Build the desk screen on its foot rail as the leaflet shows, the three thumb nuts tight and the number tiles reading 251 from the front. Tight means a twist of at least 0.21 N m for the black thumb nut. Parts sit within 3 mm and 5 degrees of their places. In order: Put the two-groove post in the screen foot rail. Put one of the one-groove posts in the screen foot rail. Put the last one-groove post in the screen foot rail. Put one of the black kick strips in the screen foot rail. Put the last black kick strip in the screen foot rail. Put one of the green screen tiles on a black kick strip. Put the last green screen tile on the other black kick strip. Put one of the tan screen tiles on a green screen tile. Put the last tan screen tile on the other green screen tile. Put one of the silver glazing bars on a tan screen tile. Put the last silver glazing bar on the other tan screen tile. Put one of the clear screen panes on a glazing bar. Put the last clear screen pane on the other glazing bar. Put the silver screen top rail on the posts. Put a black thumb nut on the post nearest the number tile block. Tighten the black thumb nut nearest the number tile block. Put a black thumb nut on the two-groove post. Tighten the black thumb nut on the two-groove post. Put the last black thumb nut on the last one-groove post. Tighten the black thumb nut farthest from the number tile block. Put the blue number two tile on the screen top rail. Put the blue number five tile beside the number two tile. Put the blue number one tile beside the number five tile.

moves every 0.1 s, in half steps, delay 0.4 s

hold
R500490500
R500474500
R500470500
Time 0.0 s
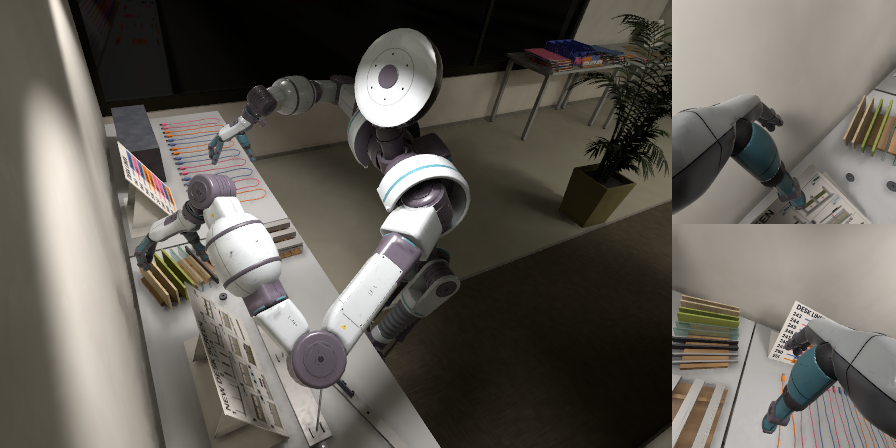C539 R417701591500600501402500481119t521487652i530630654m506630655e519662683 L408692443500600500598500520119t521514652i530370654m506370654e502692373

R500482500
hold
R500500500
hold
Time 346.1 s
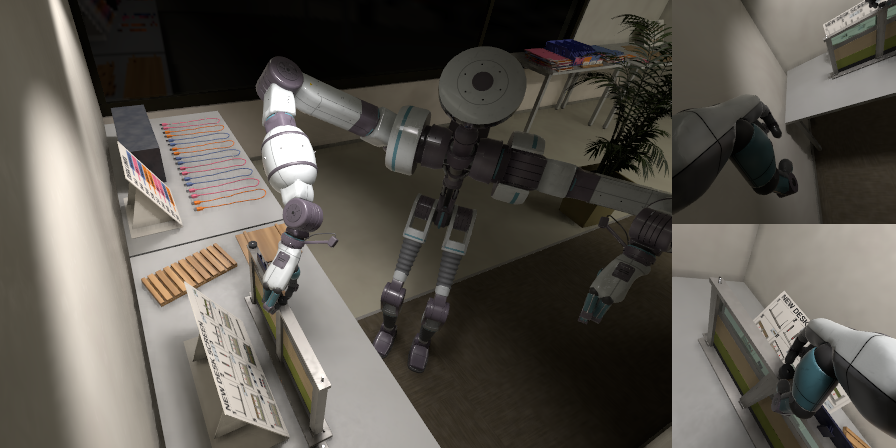C539 R480716432499600499446499416018t524531633i526585635m509554593e465611555 L672688411499600500567501574027t524475633i525410635m509446593e780664494

R463502520i499499499
R467502529
R471502529i499496499
R465500495
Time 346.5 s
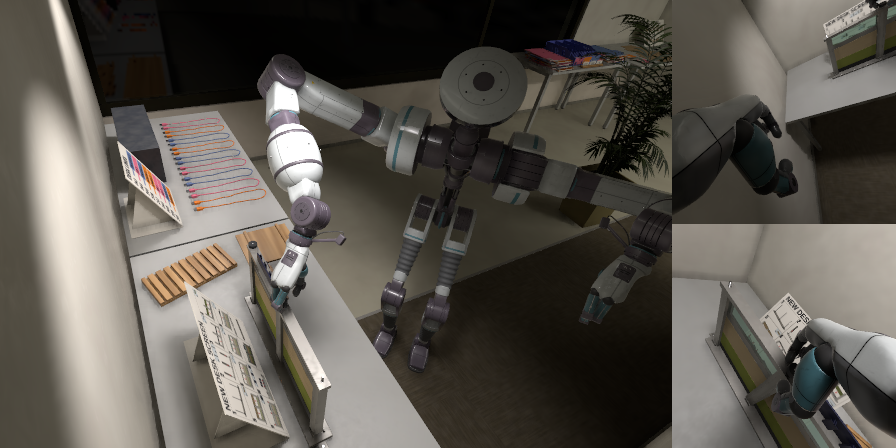C539 R482715433499600500446499416019t524531633i526587636m509554593e466611556 L673688411499600500567501574027t524475633i525410635m509446593e780664494

R463500457i500496499
R485500450i500499500
R517504469i500501500
R533500486
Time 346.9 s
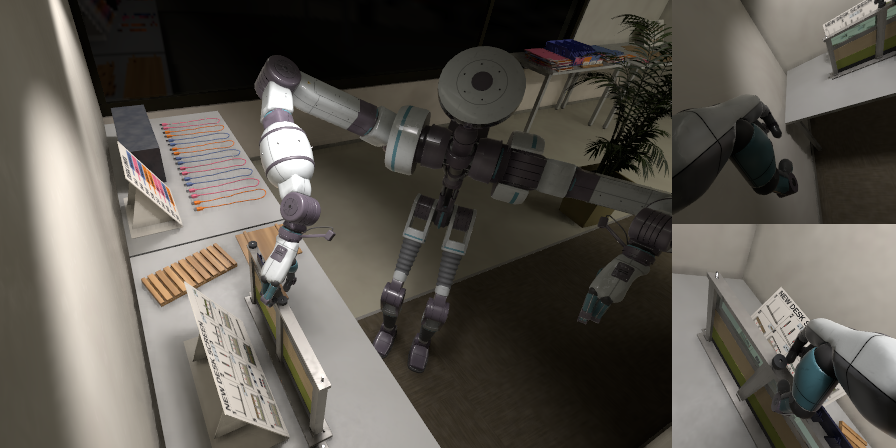C539 R475715437499600500446499416018t524531633i525585635m509554593e463613561 L671688411499600500567501574027t524475633i525410635m509446593e780664493

R534500483t506500500
R534500473t509500500
R534502466t509502499
R537502495e503498492
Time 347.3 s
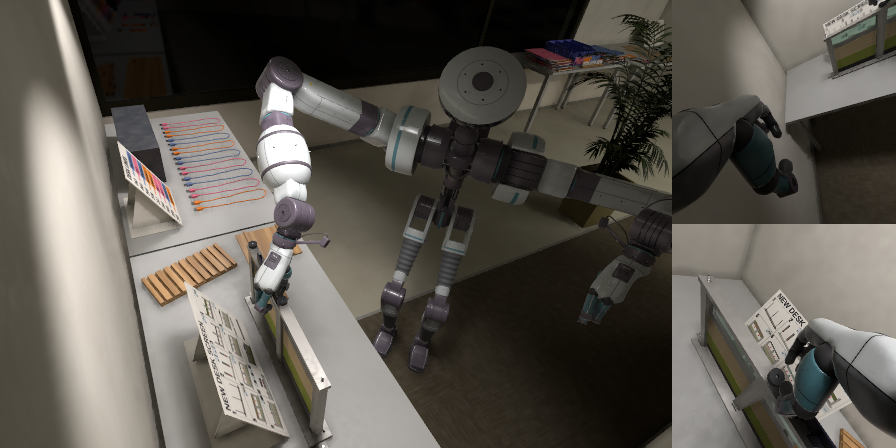C539 R475715431499600500446500416018t517531633i525585635m509554593e465611555 L671688411499600500567501574027t524475633i525410635m509446593e780664493

R536504535
R510500550t498500500
R482496534t497500500
R466498518
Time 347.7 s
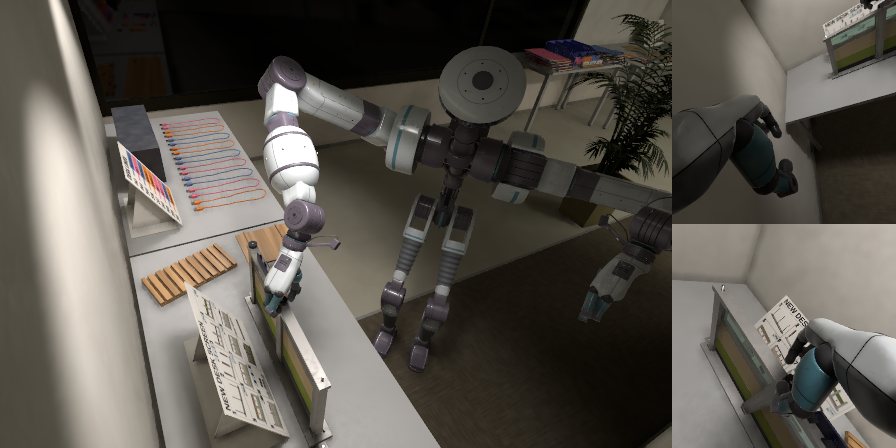C539 R483715427499600500446499416018t527531633i525585635m509554593e467610549 L673688411499600500567501574027t524475633i525410635m509446593e780664494

R466504516
R471504525i500495498
R472502527i500495499
R466498497i500495499
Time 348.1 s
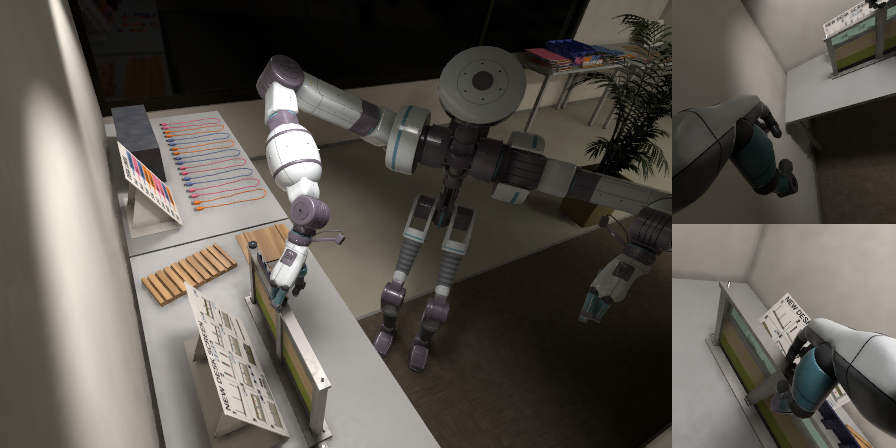C539 R482715434499600499446499416020t525532633i526589636m509554593e465611556 L672688411499600500567501574027t524475633i525410635m509446593e780664494

R463498459i500496499
R486500452i499500500
R517504467i500502500
R532500484e507498480
